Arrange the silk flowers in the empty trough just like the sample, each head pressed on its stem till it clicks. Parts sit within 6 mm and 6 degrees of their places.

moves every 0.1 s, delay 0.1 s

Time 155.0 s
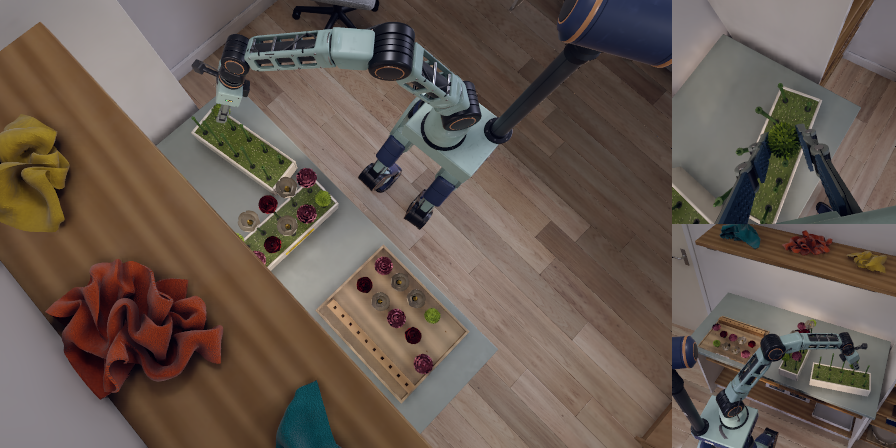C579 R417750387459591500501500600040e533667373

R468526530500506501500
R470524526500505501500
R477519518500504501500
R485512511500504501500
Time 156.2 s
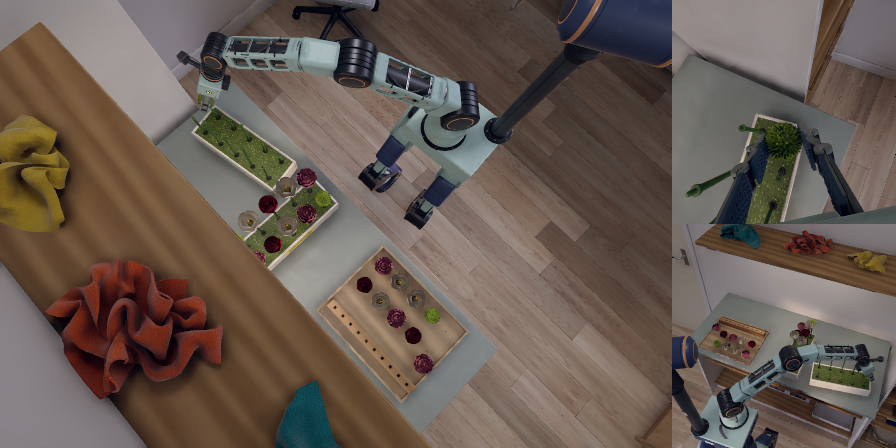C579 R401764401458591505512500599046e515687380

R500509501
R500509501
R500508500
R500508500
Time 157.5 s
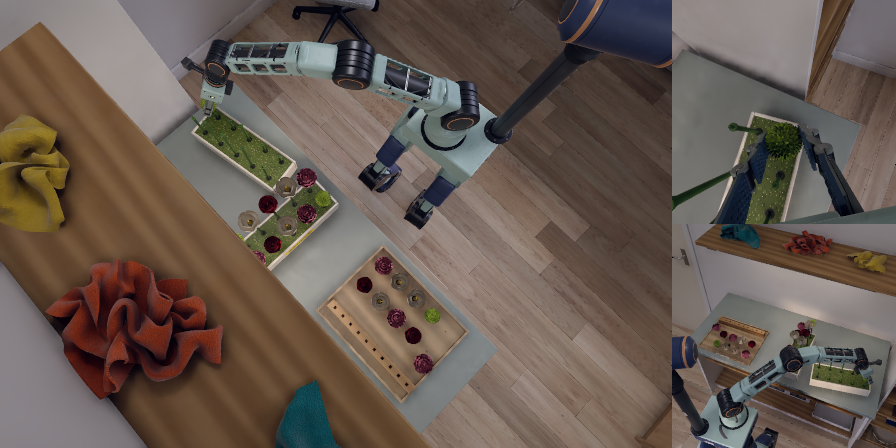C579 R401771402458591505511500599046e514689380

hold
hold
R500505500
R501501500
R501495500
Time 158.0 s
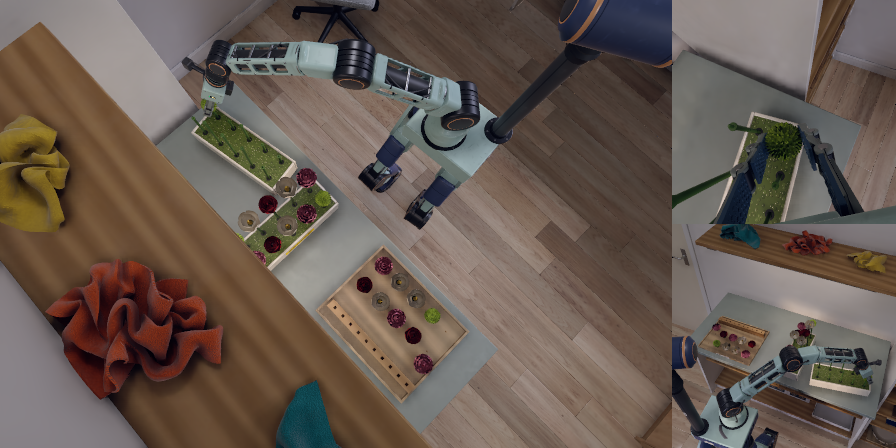C579 R401771402458590505511500599046e514689380

R501490500
R500491500
hold
hold
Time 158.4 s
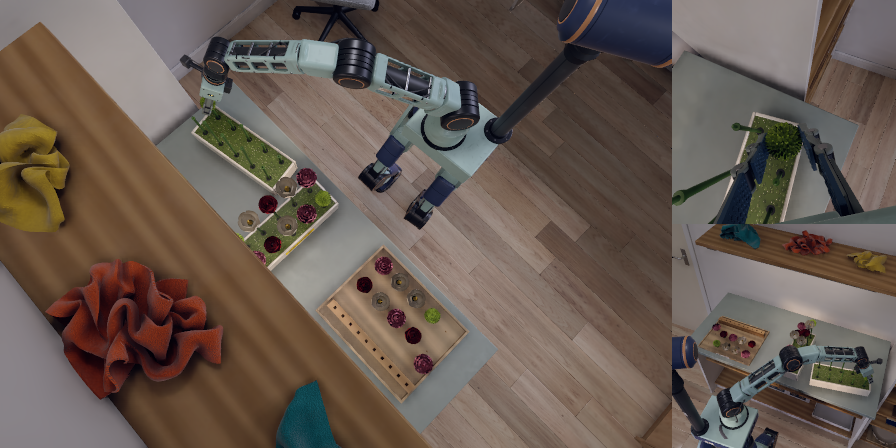C579 R401768402458591505512500599046e514688380

R500505500
R500510500500500500516
R500508500
hold
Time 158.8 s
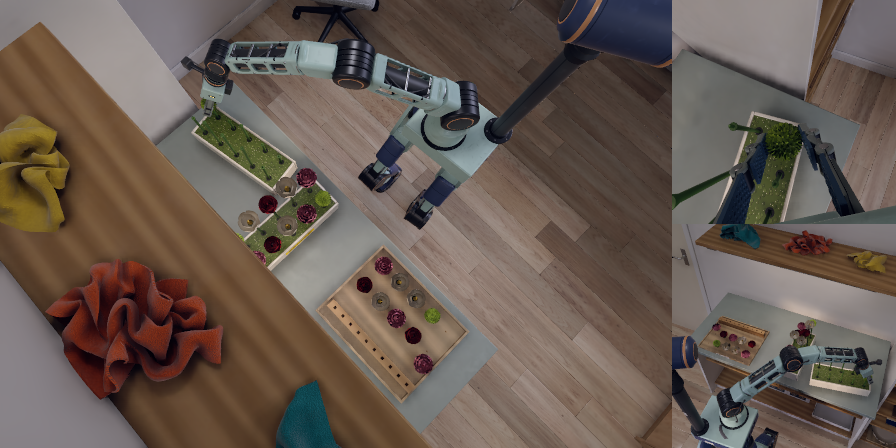C579 R401771402458591505512500599052e514688380

hold
hold
hold
R506493499
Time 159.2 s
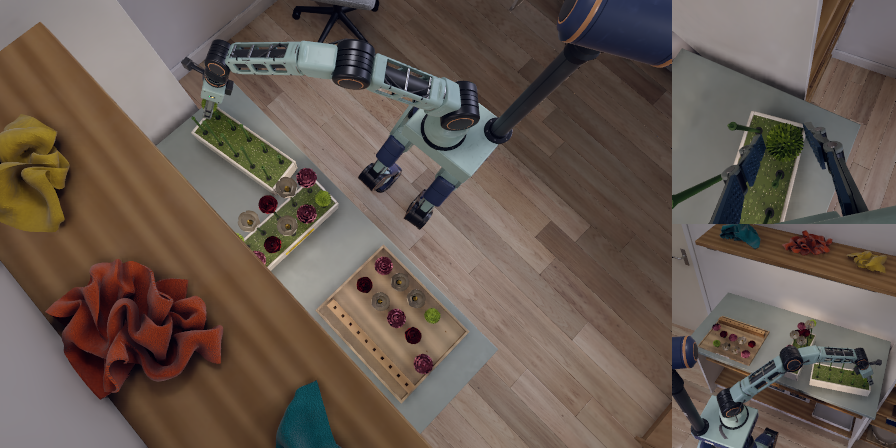C579 R401771402458591505511500599063e514688380

R514486498
R521477497
R525473494
R529470485500499499500
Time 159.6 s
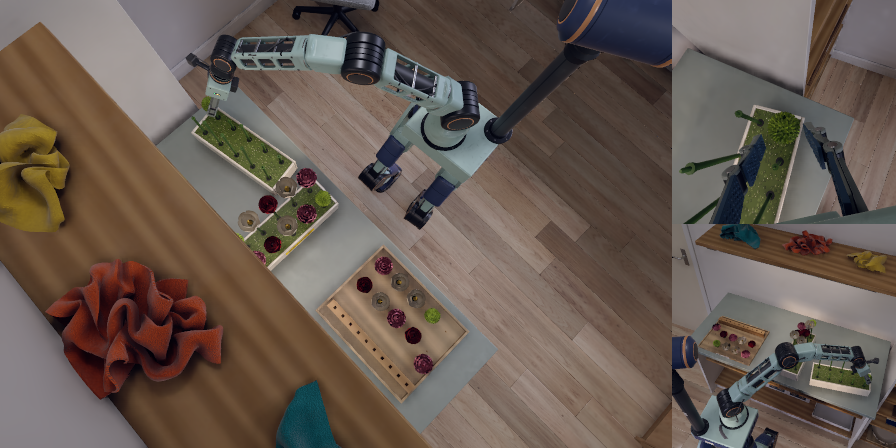C579 R408763401458591505512500599063e519681378

R532469475500498499500
R531470467500497500500
R530472462500495500500
R528475460501494499500
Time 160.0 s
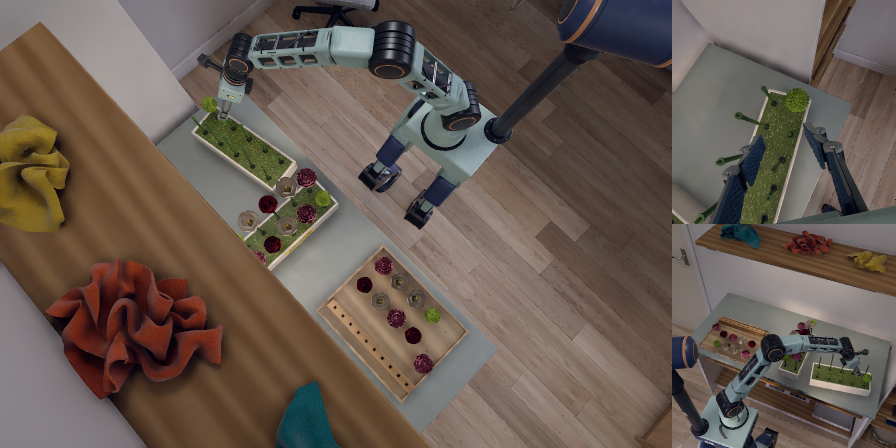C579 R419752391457590503509500600063e533667373

R526476459500494499500
R525478457500494500500
R525479456500494500500
R526480454500493500500
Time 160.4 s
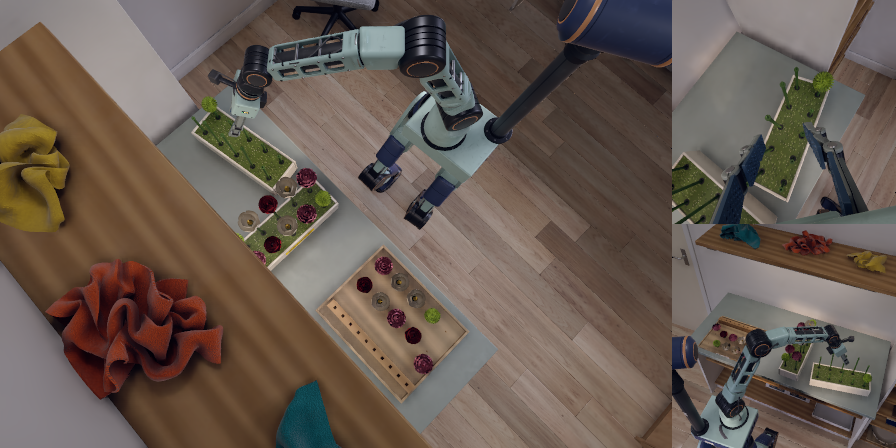C579 R433740370457590500499500600063e547658368

R526482455500493500500
R526483455500493500500
R525485455500493499500
R526487454499493499500
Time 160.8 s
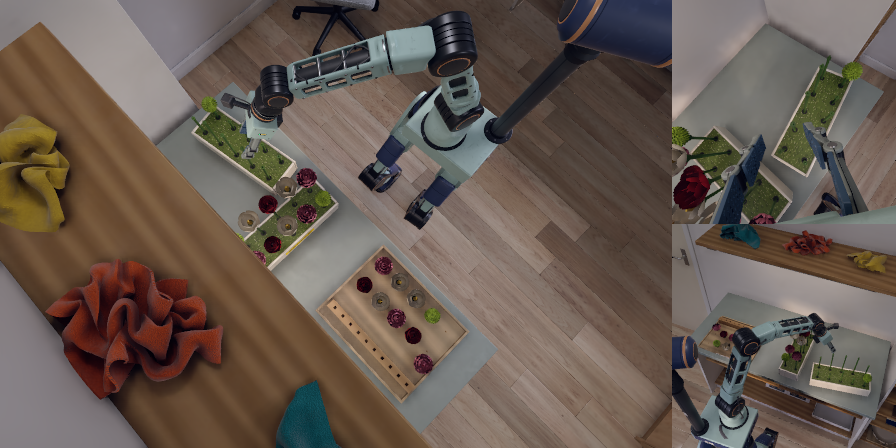C579 R444732351456590495488499599063e558653366

R527489454499493500500
R528490453500492500500
R528492454500492500503
R529495454500492500500
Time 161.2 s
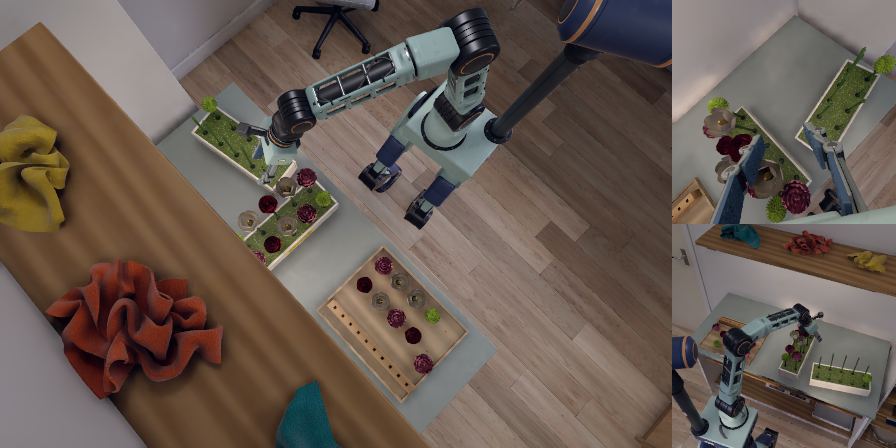C579 R455728330457590490477499597063e566650365

R531497455499493501500
R532500454499492500500
R532502455500492500500
R532506457500492500500
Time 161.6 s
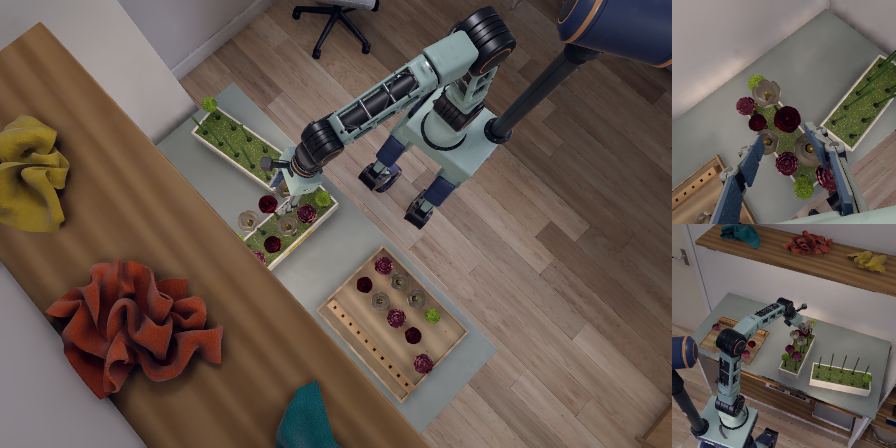C579 R467726313457589486468500595066e572649365

R533507457499492500500
R533509457499492500500
R533512459499492500503
R535515459499492500500
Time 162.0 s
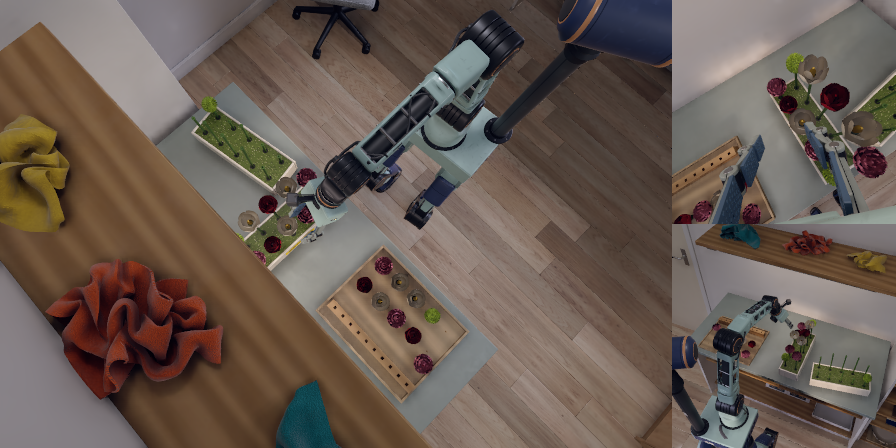C579 R483730291459589480455500589066e575648363

R535516461499492500500
R536517462500492501500
R536519463500492500500
R535520464499493500500
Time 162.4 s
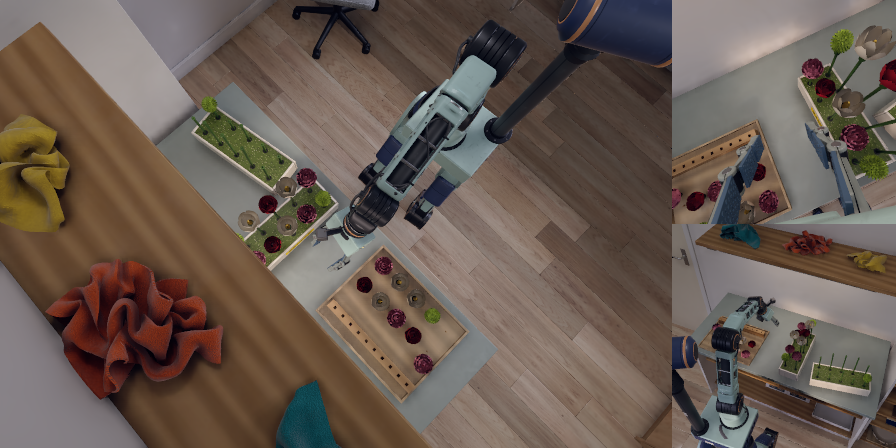C579 R498738274461589475445499583069e577649359

R535521465499493500500
R536522465499493500500
R536523466499493500500
R537524467499493500500
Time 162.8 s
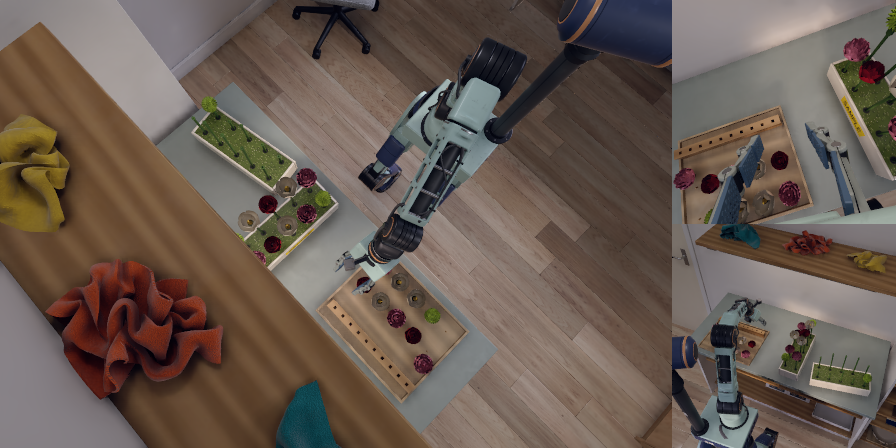C579 R514747258463588470437500577069e577651352

R537524467499493500500
R536523467500493500500
R537524468500493500500
R537524469499494500500
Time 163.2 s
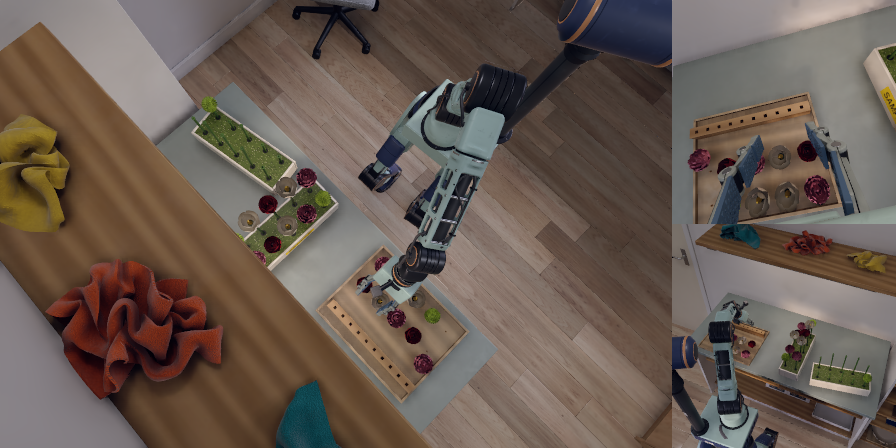C579 R528756245466588467430500571069e578655342

R537523468499493501500
R537524468499493500500
R537523468499494500500
R538522468499493500500
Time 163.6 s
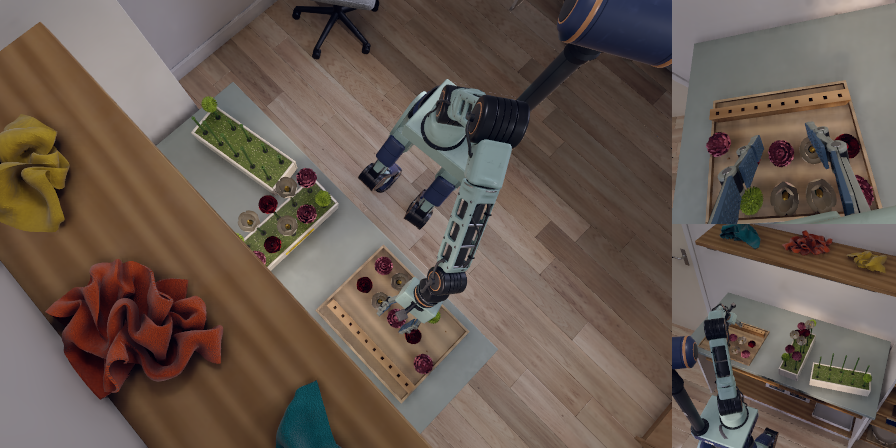C579 R546768229469588463422500563069e582660330

R538522467499493500500
R538522467499493500500
R538520467499493500500
R536517469499493500500
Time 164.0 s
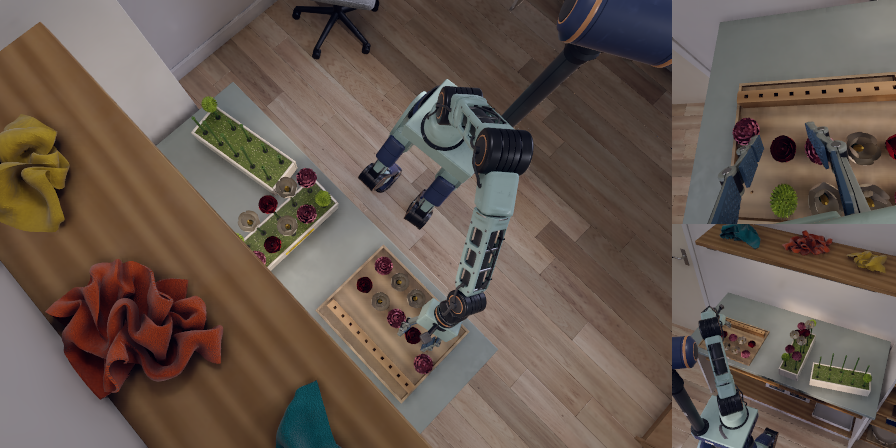C579 R560777217472587460417499556069e587669319

R532515471499493500500
R524512478499494500500
R515508485499495500500
R507503492
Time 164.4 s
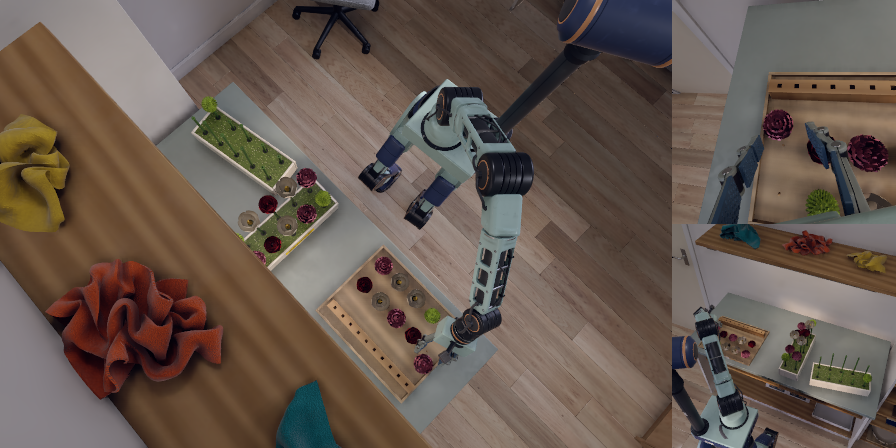C579 R575784203476587457412499547069e591678310

hold
hold
hold
R497506497
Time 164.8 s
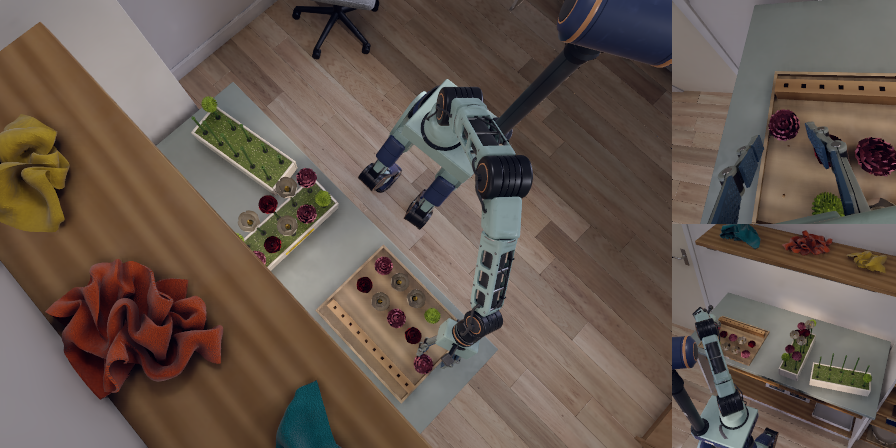C579 R576784202477587456411500545069e591679309

R495513493
R494520489
R494522488
R494522489
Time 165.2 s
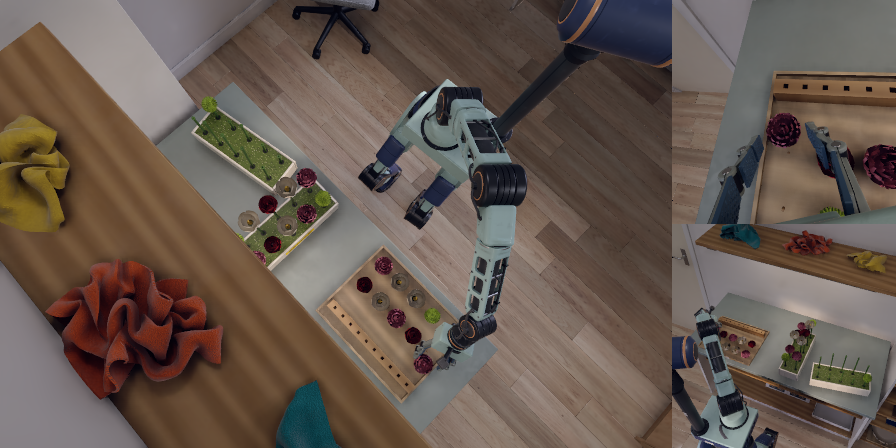C579 R574790199477587456411500545069e590683305

R495519490
R496514492
R497510495
hold
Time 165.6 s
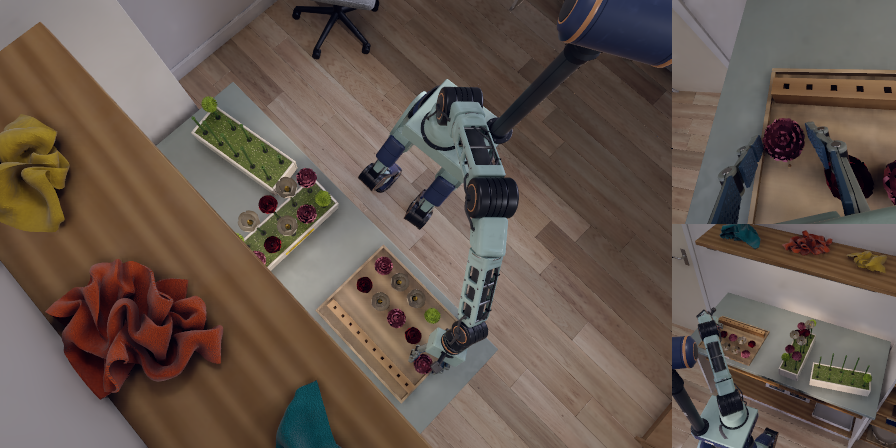C579 R572798195477587456411500545069e589691301

R500501499
hold
R500500500500500500478
hold
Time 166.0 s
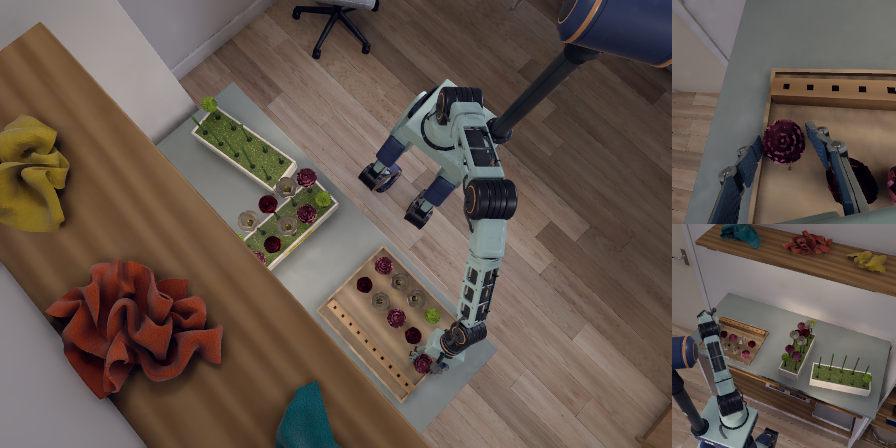C579 R571799194477587456411500545069e589692300

hold
hold
hold
hold
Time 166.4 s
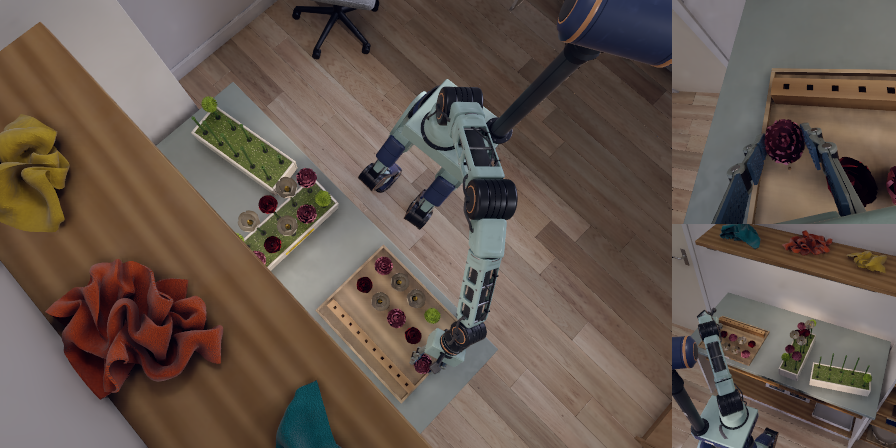C579 R571799194477587456411500545052e589692300

hold
hold
hold
R500492500500500500497
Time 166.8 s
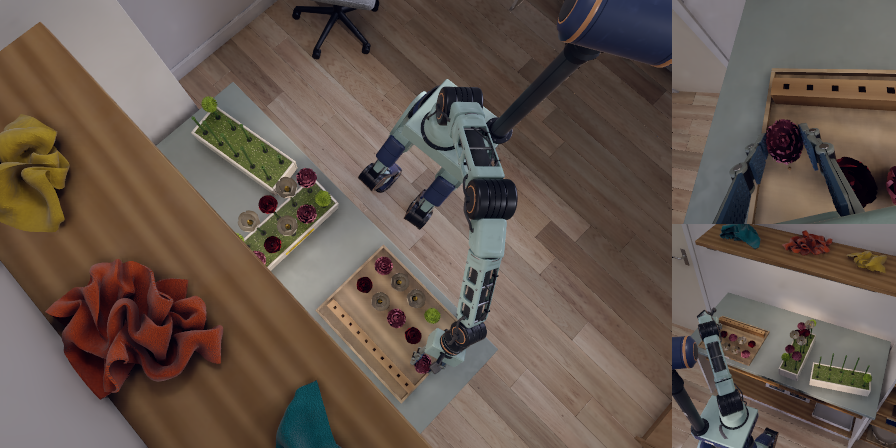C579 R571799194477587456411500545049e589692300

R499483501
R495478504499501500500
R488478509500502500500
R478475517500505500500e489479515
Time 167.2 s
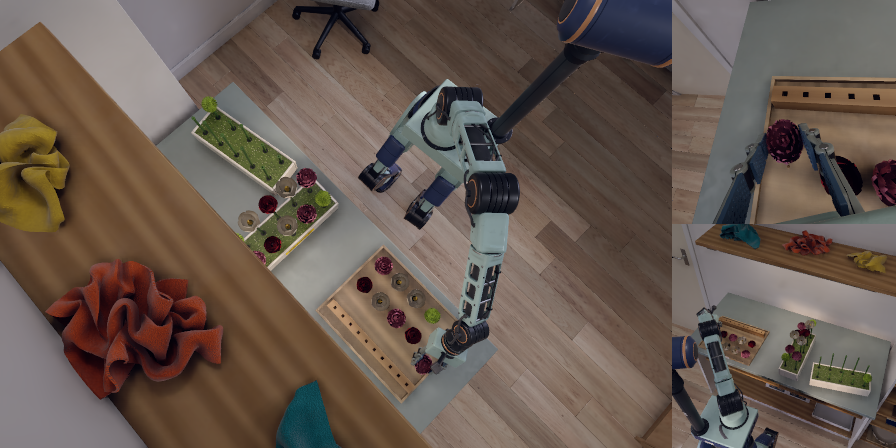C579 R570793195477586455411500546048e588688302

R469471523500508500500
R465470527500509500500
R465470528501509500500
R464471529501509500500
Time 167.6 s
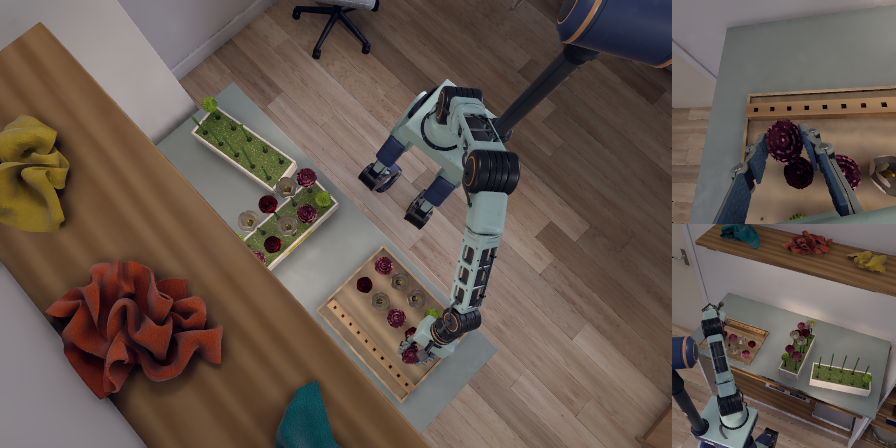C579 R556779206472586458417500556048e584677311

R463471529501508500500
R463472531501508500500
R464472531500508500500
R464473532500508500500
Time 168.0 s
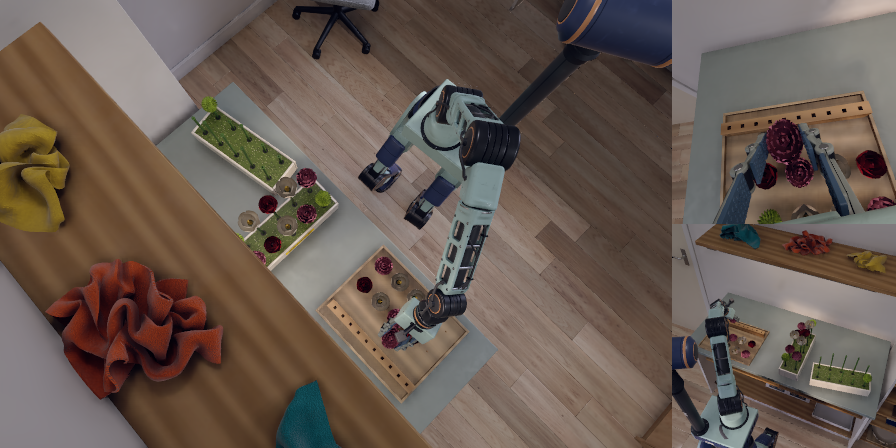C579 R542768218468587462424500565048e580667321

R465473532501508500500
R464473534501509500500
R465474534501508500500
R465475535500508500500
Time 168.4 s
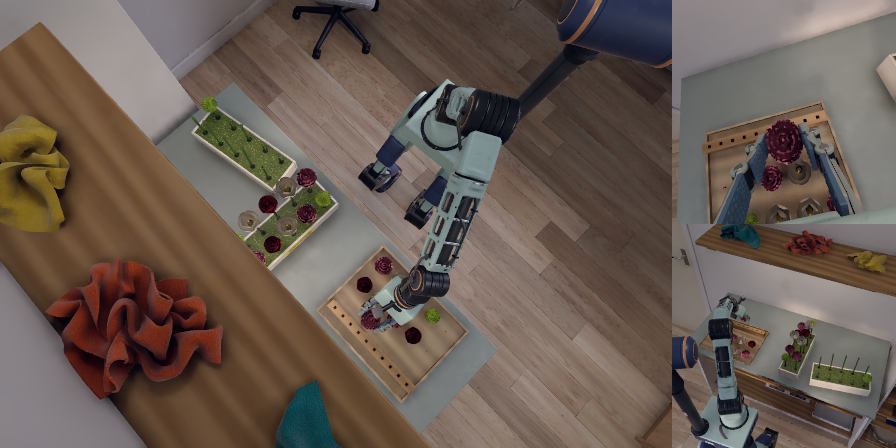C579 R525754234463587467434500575048e577660332

R465476535500508500500
R466477536501508500500
R466478536501508500500
R467479537501508501500
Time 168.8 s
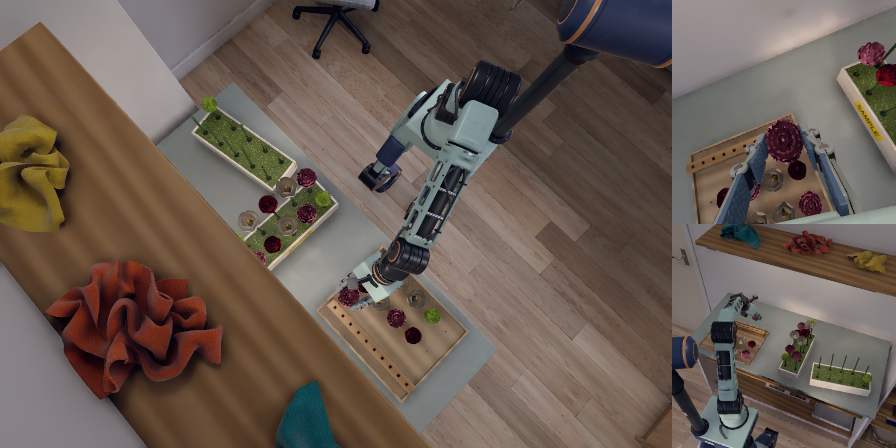C579 R512745248460587471442501581048e576655343

R467478539500509501500
R467479540500509500500
R467481541501508500500
R468483540501508500500
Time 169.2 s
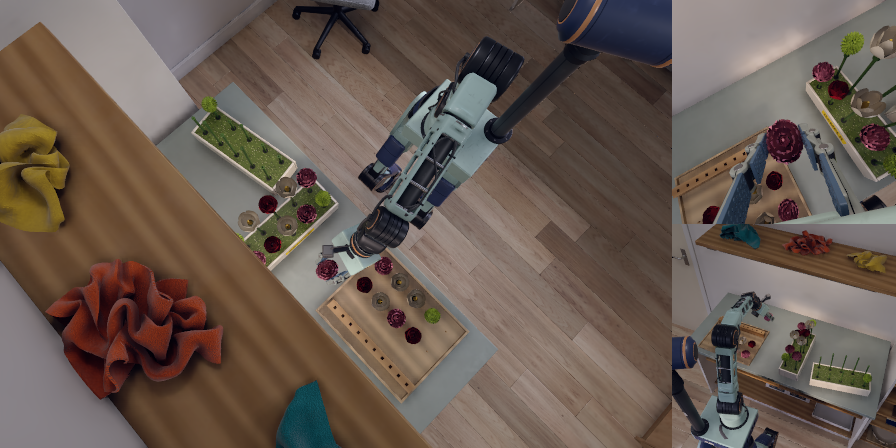C579 R496735268456587477454500589048e576651352

R469483541500509500500
R469484543500509500500
R469486543500509500500
R470488543501508501500
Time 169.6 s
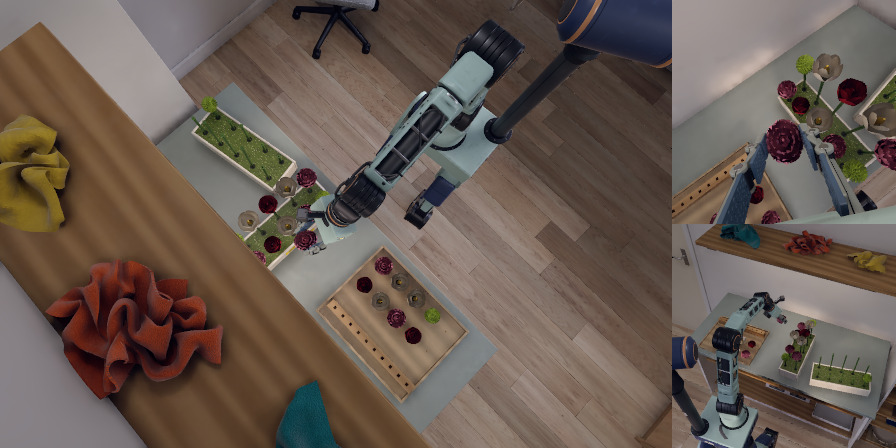C579 R482728286454587482466501594048e576649359

R470489545501508501500
R471491545500509500500
R470492546500509500500
R470495546501509500500
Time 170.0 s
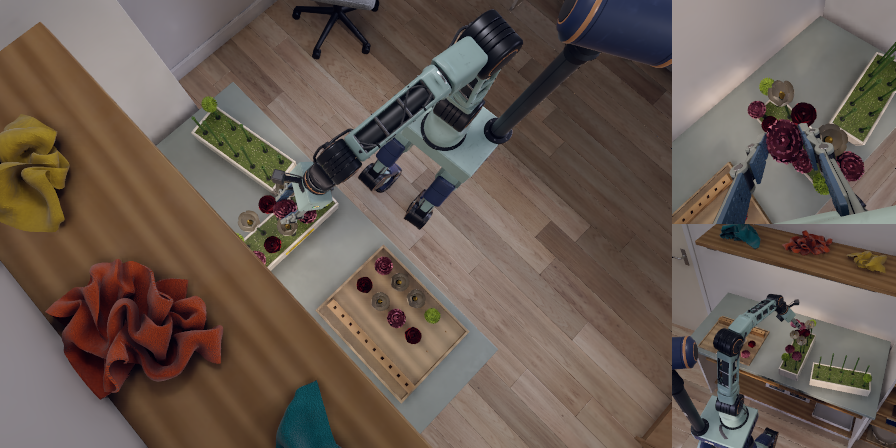C579 R470723306452587489478501598048e575649363

R471497547501509500500
R471500548500509500500
R471502547500508501500
R471504546500508501500
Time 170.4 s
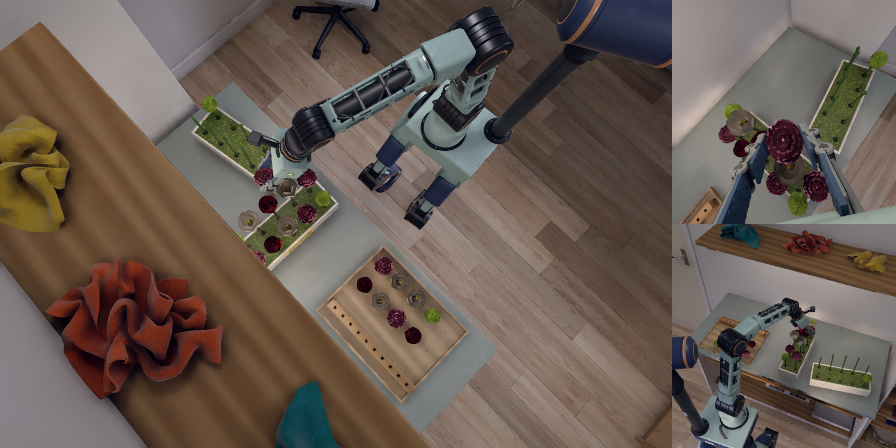C579 R457722327451587495491500600048e572649365

R472506546501508500500
R472509546501508500500
R472513545500508501500
R472515545500508501500
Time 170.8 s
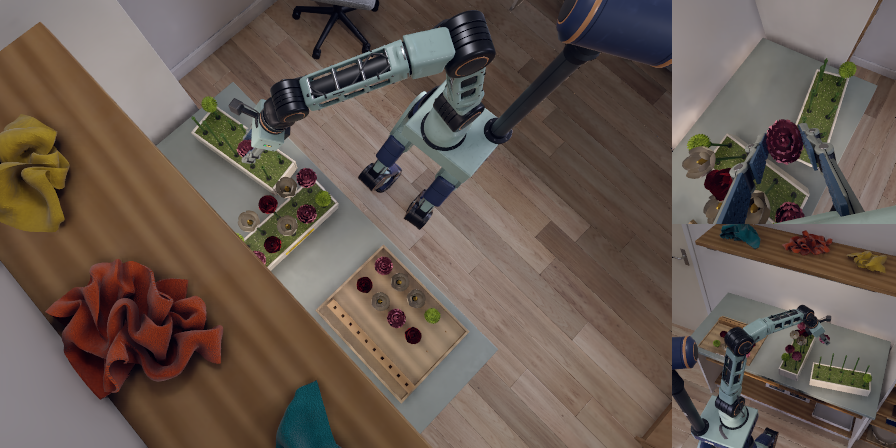C579 R445725347451587502503500600048e565651365

R473518545500508500500
R472521543500508500500
R472524541500508501500
R473527540500507501500
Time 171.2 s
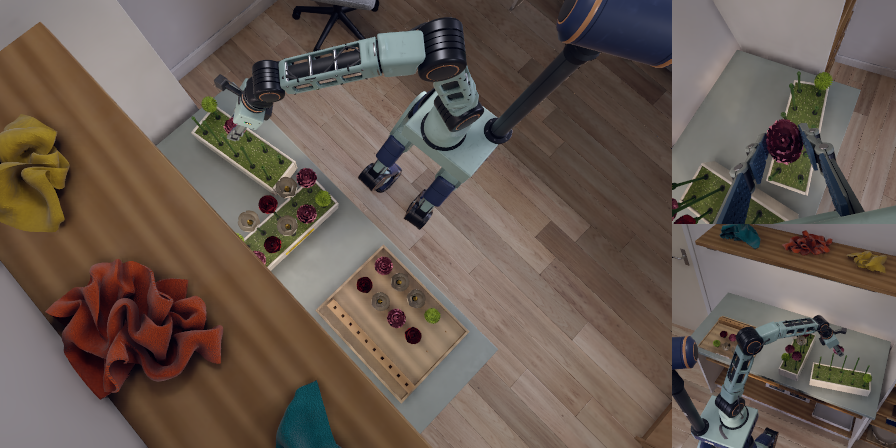C579 R433734367451587507515500599048e554655365

R474530537500507501500
R475533535501507500500
R476536531501507500500
R480537525
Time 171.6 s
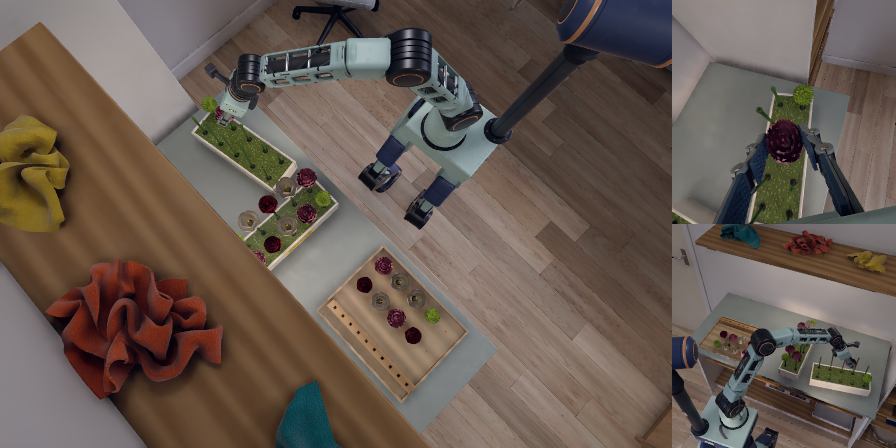C579 R421748383453587513525499597048e541662366

R484537520500502501500
R490529512
R495522505
R499511501
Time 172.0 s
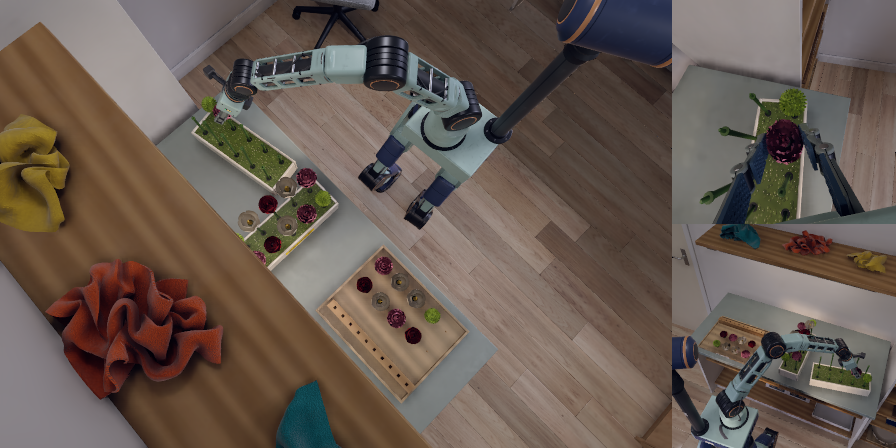C579 R416761391453587514529500596048e530670368

R500503500
hold
hold
R501504501
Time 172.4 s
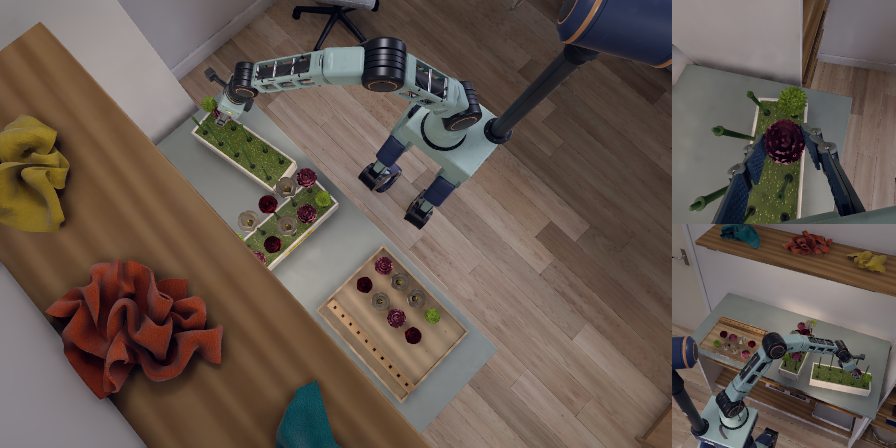C579 R415764391452587514528500596053e529671368

R501507502
R501508502
R501507501
R500508500
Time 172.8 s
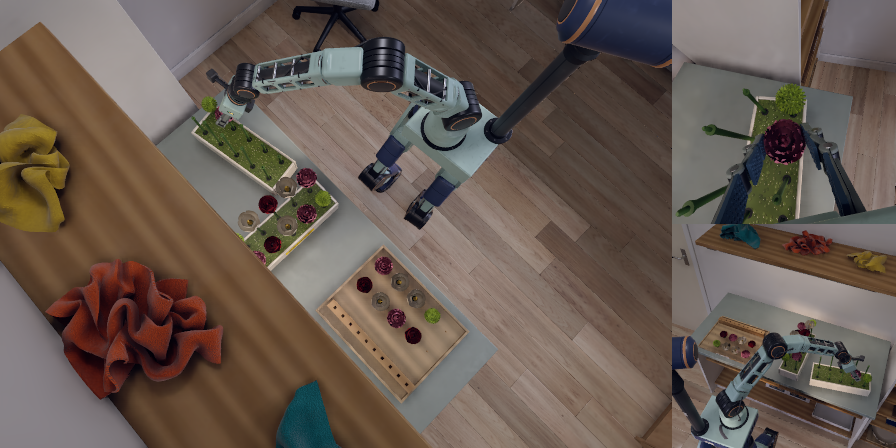C579 R416767392452587514529500596055e529672368

R500508500
R500505500
hold
R500500499
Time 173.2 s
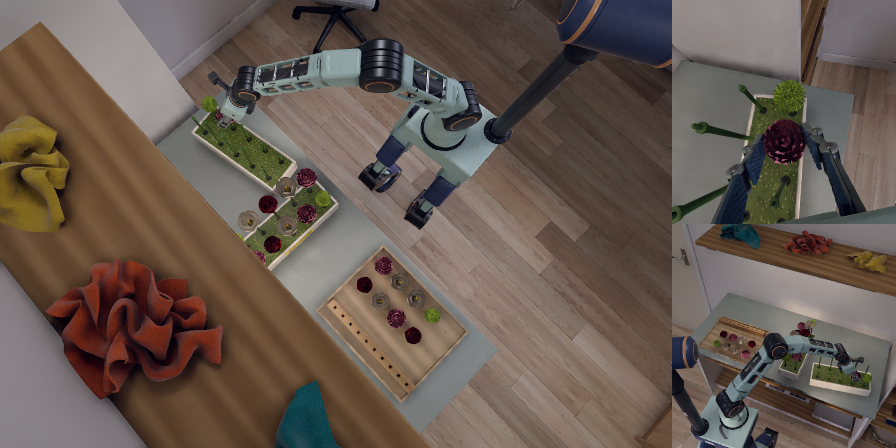C579 R416769392452587514529500596055e528672368

hold
hold
hold
hold
R500505500
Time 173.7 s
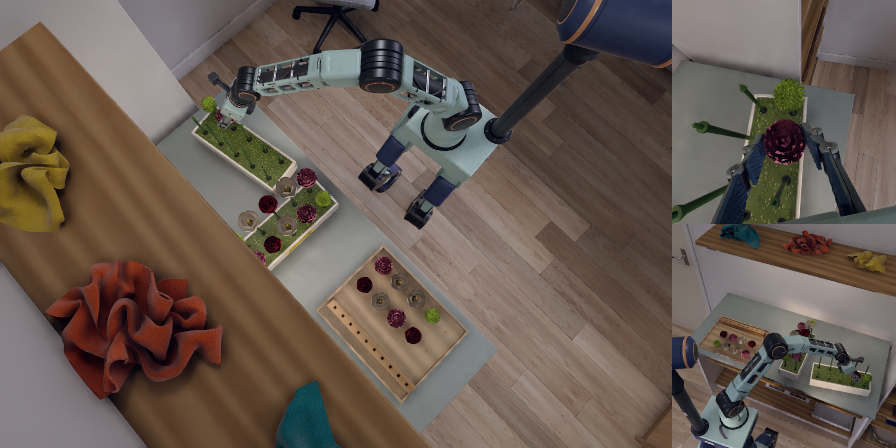C579 R416769391452587514528500596055e528672368

R500510500
R500510500
R501509500
hold
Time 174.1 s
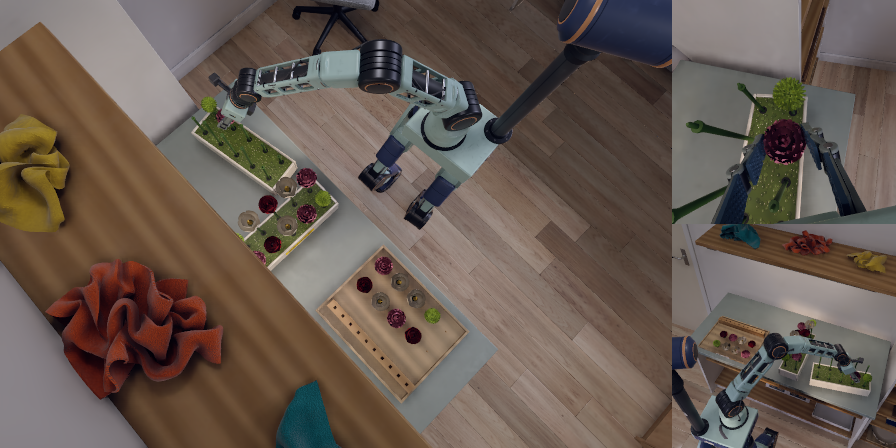C579 R415771392452586515529500596055e527673368

hold
R501505499
R501500499
R500495499
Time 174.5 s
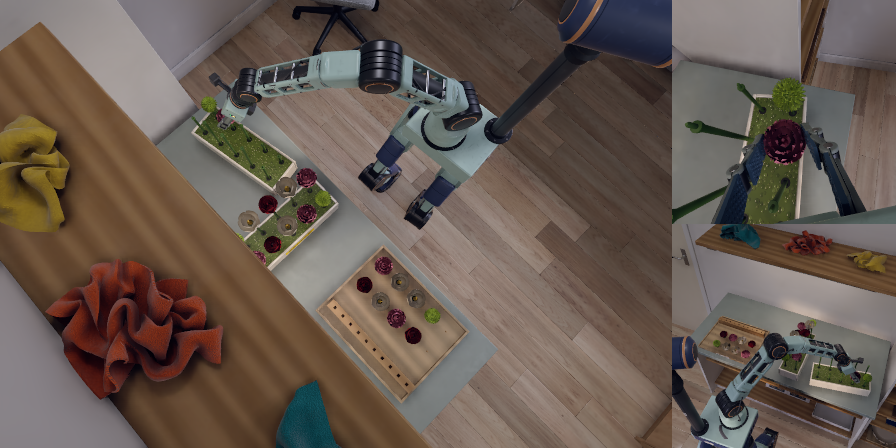C579 R415771392451586515529500596055e527673368

R500490499
R500491500
hold
hold
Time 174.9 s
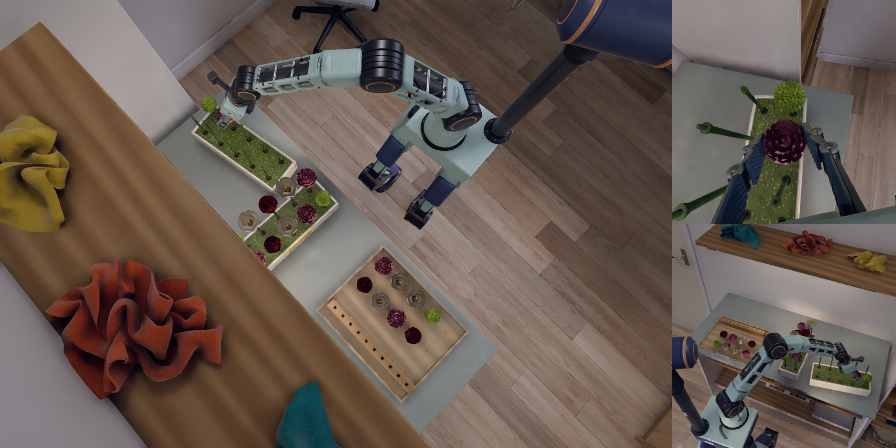C579 R416768391452587515529500596055e528672368

R500505500
R500509500499500500515
R500508500
R500503500500500500500
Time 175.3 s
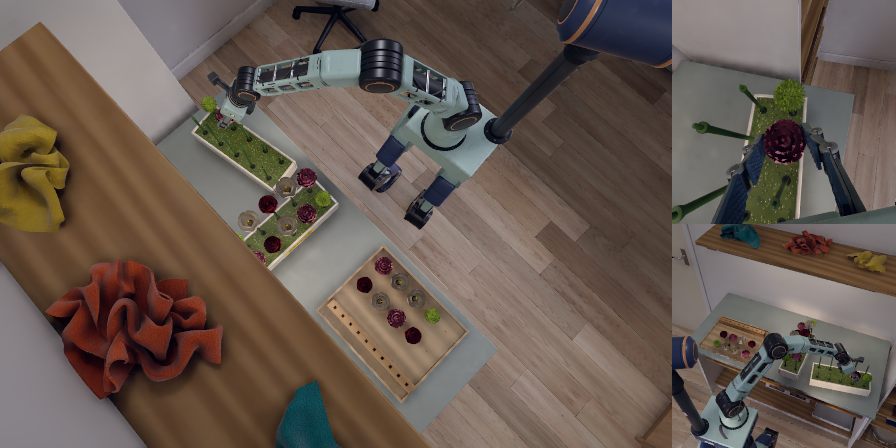C579 R415770391452587514529500596057e528673368

hold
hold
hold
hold
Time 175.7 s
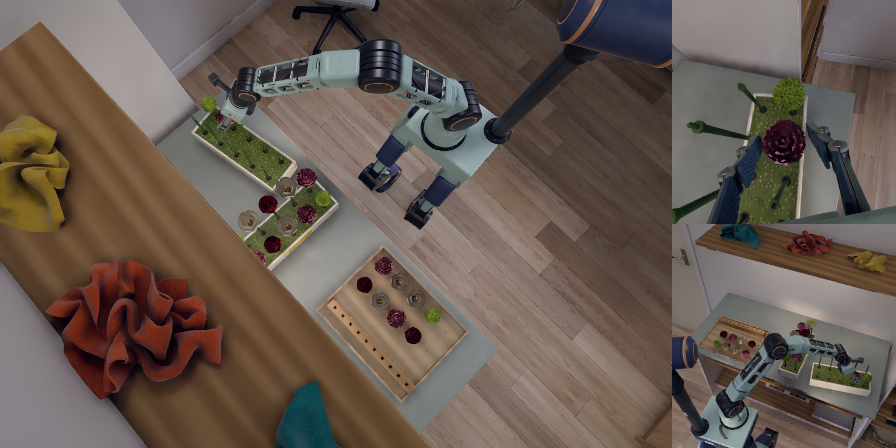C579 R415771391452587514529500596071e527673368

hold
R507493498
R514486495
R518481493500498500500
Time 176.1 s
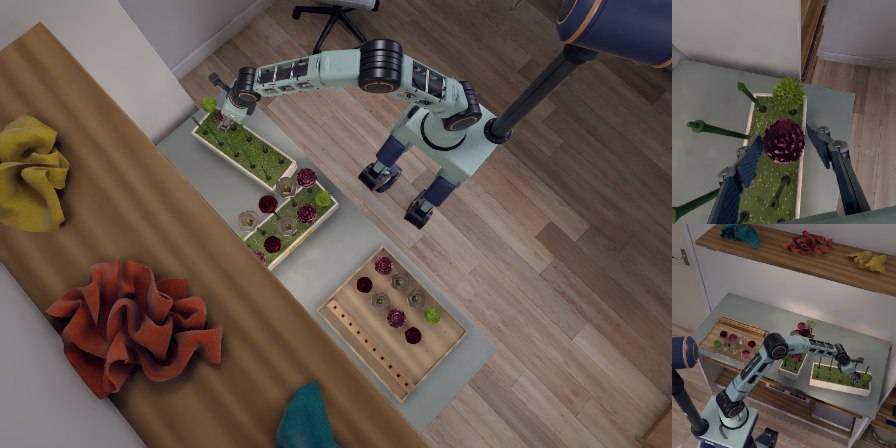C579 R416770391452587514529500596071e528672368

R518480493500496500500
R515480492500490500500
R512480490500484499500
R512481489500482499500
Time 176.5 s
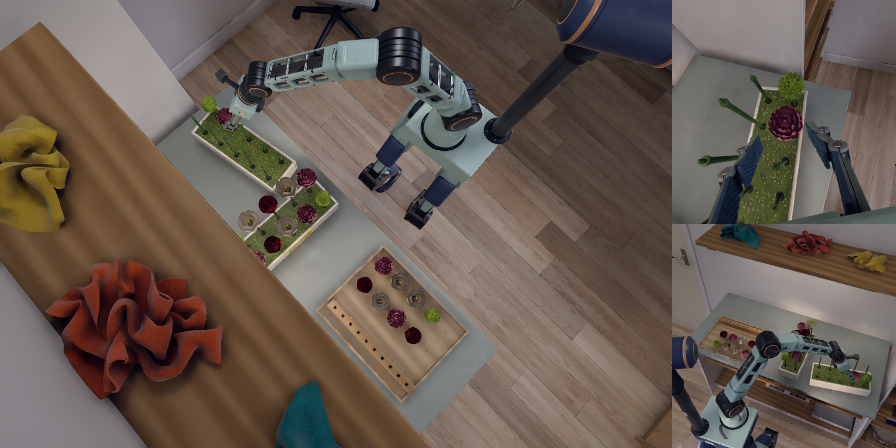C579 R424761388451586510521500598071e537664369

R514480487500482500500
R516479485500482500500
R517481485500482500500
R518483485499481500500
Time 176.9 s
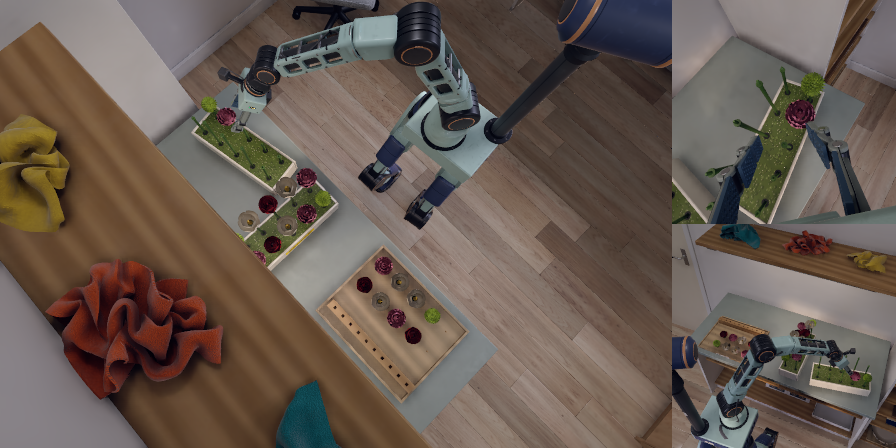C579 R430752382450587497493499600071e546658377

R520484486499481499500
R521485485500481499500
R522486483500482500500
R522487484500482500500
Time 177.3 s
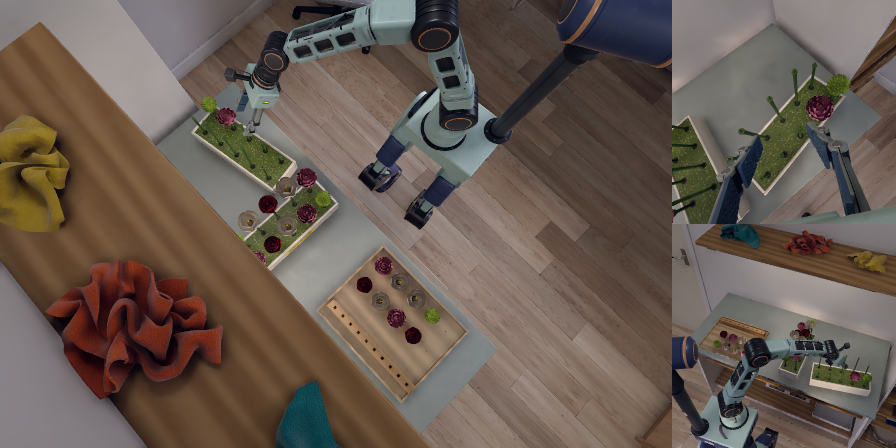C579 R439745375453587483465500594071e553654382

R523488484500481499500
R524490483500481499500
R524491482499481500500
R526493482499481500500
